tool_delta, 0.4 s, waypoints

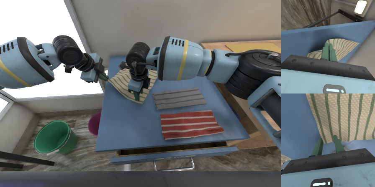R -7 416 319, 0 100 0, 37 0 93, 35. L -171 377 390, 29 90 33, 11 -37 92, 1. Base. Head 0 52. Camera 571, 0 79 62, 100 0 0

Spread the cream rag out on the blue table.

R498498509 L500500500500500500499 B500500500
